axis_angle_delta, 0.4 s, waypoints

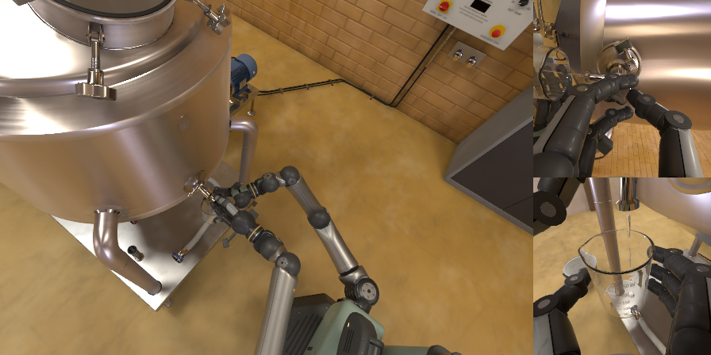R 722 -68 556, 46 85 -24, 88 -48 -1, 66, tips 0 -45 145, 23 38 147, 0 39 147, -23 37 147. L 692 -64 679, 100 -7 1, 0 7 100, 24, tips 0 15 144, 23 8 139, 0 -27 147, -23 9 139. Camera 427 227 1527, 20 -47 -86, -80 -58 14

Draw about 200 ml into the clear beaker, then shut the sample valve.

right position: 0.0 0.0 0.0; gripper: 5.2; thumb: 0.0 1.8 -0.2; index: 0.0 -1.1 -0.1; middle: 0.0 -1.1 -0.1; ring: 0.0 -1.0 -0.1
left position: 0.0 0.0 -0.5; rotation: -1.00 0.08 -0.01 51.9; gripper: 1.0; thumb: 0.0 -2.6 -1.5; index: 0.0 0.1 0.0; middle: 0.0 2.5 -0.8; ring: 0.0 0.1 0.0
